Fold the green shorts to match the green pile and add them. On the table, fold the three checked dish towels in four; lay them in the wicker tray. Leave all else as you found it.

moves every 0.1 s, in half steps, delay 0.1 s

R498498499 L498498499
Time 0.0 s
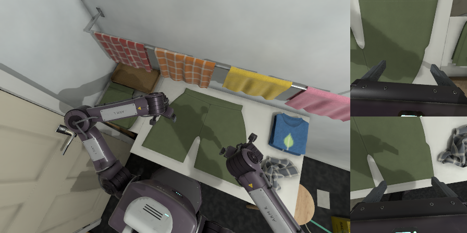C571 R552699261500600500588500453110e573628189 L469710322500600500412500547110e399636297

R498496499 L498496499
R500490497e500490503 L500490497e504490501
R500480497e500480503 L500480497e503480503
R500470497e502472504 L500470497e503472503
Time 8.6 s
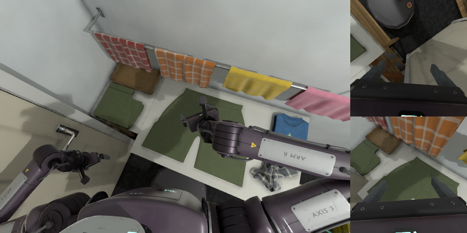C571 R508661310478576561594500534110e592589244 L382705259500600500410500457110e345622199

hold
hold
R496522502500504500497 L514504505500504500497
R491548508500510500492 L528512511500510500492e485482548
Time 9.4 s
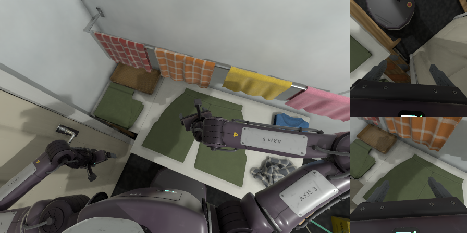C571 R505675314484577562597500524096e584592258 L390709263500600500406500466099e342619214

R489576530499518502500e462560559 L550522519501518498500
R492574533500518500495e464566551 L550522519501518498495
R493572536498518499500e462566544 L547524519500518500500
R494568540499518502495e471570533 L547524522500518500495
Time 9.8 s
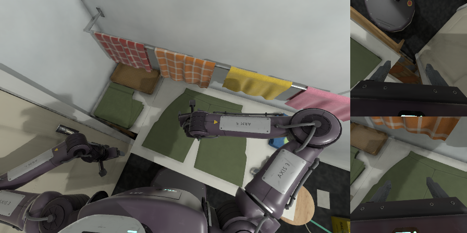C571 R503693322493578563599500510086e575605272 L401715269500600500402500480086e342621233

R494566543499518502500e475576523 L547524522500518500500
R497562543498518499494e469572521 L547524519500518500495
R497558543498516499500e468566515 L547524519501518498500
R496556544500516500495e471568509 L545524521501518498494
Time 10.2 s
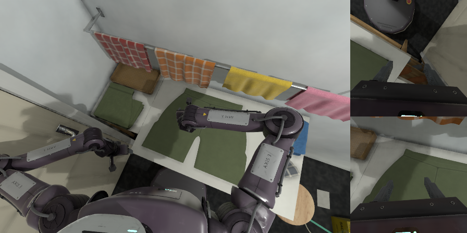C571 R501708332503579561600500496075e568621279 L411721274500600499400500494076e348623250

R498552548499516502500 L544524520502520501500
R501550554499514502494 L543524521502522501494
R503548561499512502500 L543526521500522500500
R506546563499512502494 L543526521500522500494
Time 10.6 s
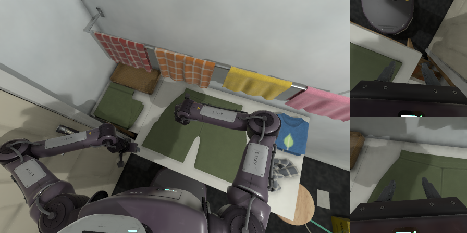C571 R500721343510580560599500484064e561633281 L421727279499600500400499509064e356627264

R509542569499514502500e446524514 L541526520501522498500
R511540573499514502494e437522514 L541526520501522498495
R511536576499512502500e431524512 L538526520500522500500
R512532577500512500500e424528508 L537526519500520500497
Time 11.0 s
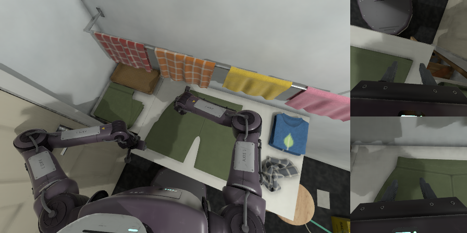C571 R502731359516581557596500474052e549638284 L430733284500600500403500526053e364631273

R511524563500510500500e428526503 L531520514500516500500
R509514542499506502500e443518501 L519512509500512500500
R504502520 L510504504
R503496503503502500497
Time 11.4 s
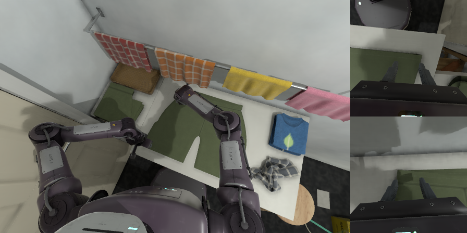C571 R504738373520582554594500466052e535643285 L436738288500600500408500538050e371634278

hold
R503498497500500500500
L501500498
hold
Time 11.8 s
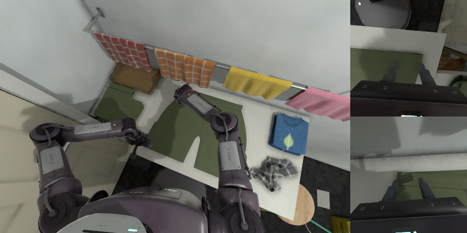C571 R504738373520581555594500466049e534643285 L437738288500600500408500539050e372635279

hold
hold
R501504498 L500506497
R502512501 L498514499
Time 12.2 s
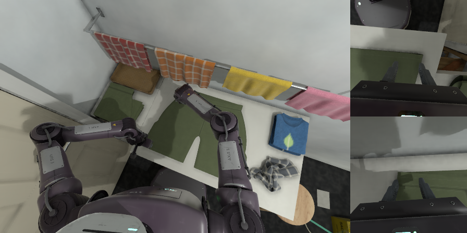C571 R504738373520581555594500466049e534643285 L437738288500600500408500538050e372635279

R502520504 L498522499
R500522506 L497528497
R502524504 L497530497
R502522504 L497528497
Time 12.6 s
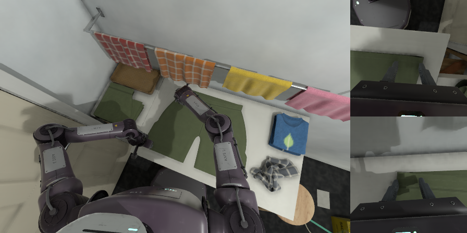C571 R504743375520581555594500466049e530647284 L436744288500600500408500538050e372637278

R503518503 L500522497
R503510500 L500512497
R503506497 L500506497
hold
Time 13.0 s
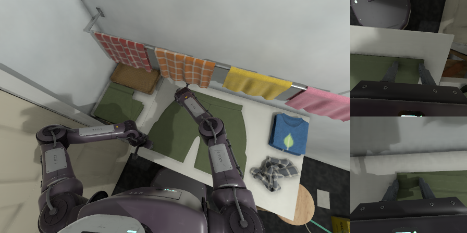C571 R504746376520581555594500466049e524650282 L435748288500600500408500538050e373639278

hold
R503506497499500502490 L501504498500500500490
R503506497499500502490 L500504497500500500490
R503506497500500500490 L500504497500500500490
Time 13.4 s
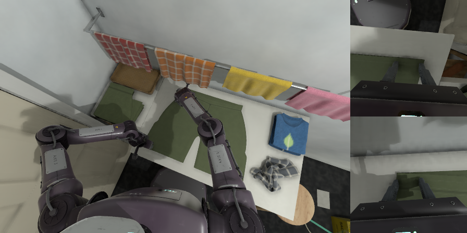C571 R504746376520581555594500466049e523650282 L436748288501600500408500538050e373639278

L498504499499500502490
L498504499
hold
R504506495499500502490 L498504499502502501490
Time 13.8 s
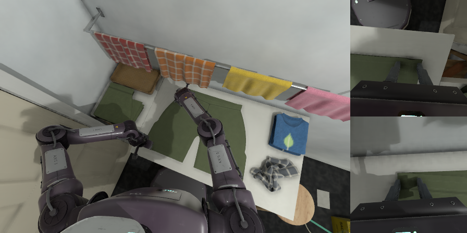C571 R504746377520581555594500466040e523650282 L436748288500600500408500538040e373639278

R505506494499500502490 L503504497502502501490
R508506494499500502490 L504504495499500502490
R511506494 L505504494499500502490
R512506492500500500490 L508504494500500500490
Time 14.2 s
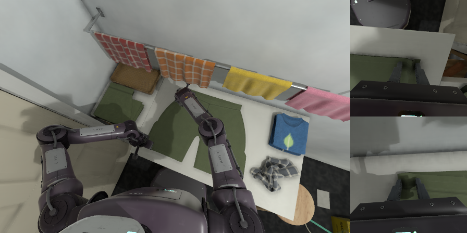C571 R504746376520581555594500466031e524650282 L436748288500600500408500539030e373640278

R512506492500500500490 L509504492e510500506
R512506492499500502490 L508506494500500500490
R512506492499500502490 L507506492499500502490
R512506492500500500493 L507504492499500502493
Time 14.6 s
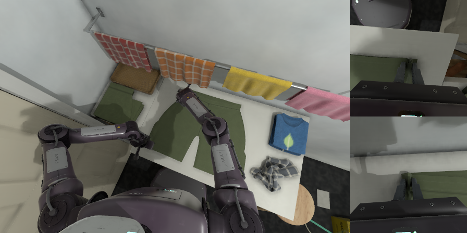C571 R506746376520581555594500466012e527649283 L438748287501600500408500539012e374639279

R512506492498500499494 L508504491500500500494
R514506493 L508506491
R518506492 L508506491
R518506492 L511506491
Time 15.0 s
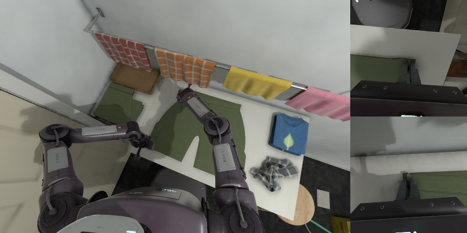C571 R506746375520581555594500466007e529649283 L439748287501600501408500539006e375640279

hold
L504506493499500502490
hold
hold
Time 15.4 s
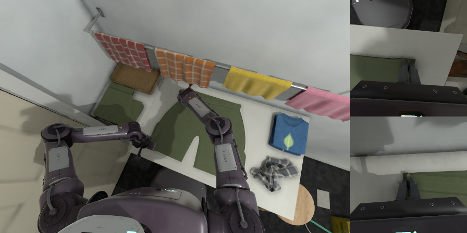C571 R507746375520581555594500466007e531649283 L440748286500600501408500539004e376640280

hold
R511502494500502500500 L505490494
R509496492501502498500 L509474492
R508488494503504497500 L512458492
R505480494505504497500 L515446492
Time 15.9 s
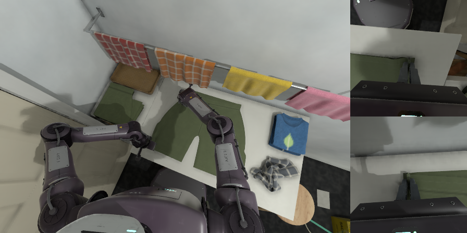C571 R508746375520581555594500466006e532648283 L441745286500600501408500539004e376639280

R502476494507504498500 L518446492
R502476494504504498500 L522450490e515480516
R503480497503504500500e495490506 L523454488e518478519
R503482497503504500500 L526458488
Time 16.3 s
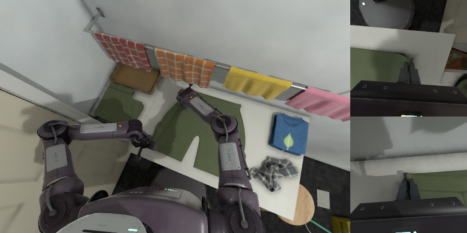C571 R508741374523579557593500463006e535647284 L445734285500600501408500539004e377635282

R503480497 L529462488
R504482495 L533464486e531478522
R505482497 L537464482e540466527
R505482497 L540466482e547462528
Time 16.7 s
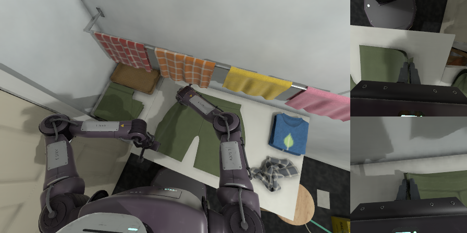C571 R508738374524578558592500461006e537644285 L451725282500600500408500539004e382631286

R507484495 L544468480e551466526
R508484494 L547470480e553474522
R508484494 L549474477e558468522
R507484495 L549476477e558468519
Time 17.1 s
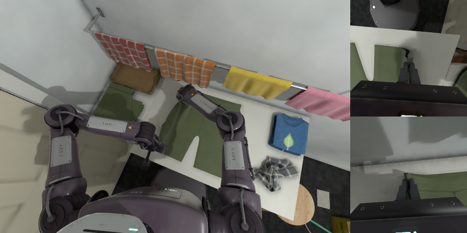C571 R510734374524578558592500461006e540642285 L460718278500600501408500539004e393624292

R507488495 L541482480e540492511
R505490497 L529488485e520532501
L514496491e500532500
Le498514499
